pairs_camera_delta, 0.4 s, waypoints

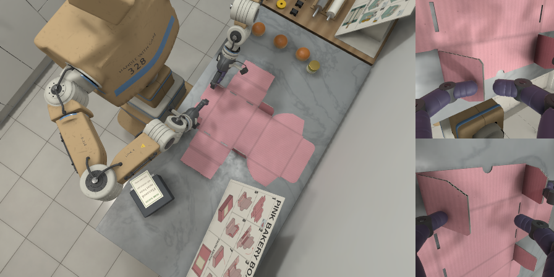R -27 -101 1032, 34 -31 89, 48 -75 -45, 77, tips 0 -51 144, 0 42 145. L 33 -213 1063, -30 58 75, -45 61 -65, 15, tips 0 17 130, 0 -15 131. Base. Camera 1068, 0 -19 -98

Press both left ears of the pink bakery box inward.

R: position x=+58 y=-3 z=-22 rotation rx=+2.9 ry=-6.8 rz=+25.3 grip=-8 thumb thumb_x=+0 thumb_y=+8 thumb_z=+1 index index_x=+0 index_y=+0 index_z=+1 | L: position x=-20 y=-47 z=-9 rotation rx=+21.7 ry=+5.8 rz=+0.1 grip=-13 thumb thumb_x=+0 thumb_y=-5 thumb_z=+0 index index_x=+0 index_y=+8 index_z=+0
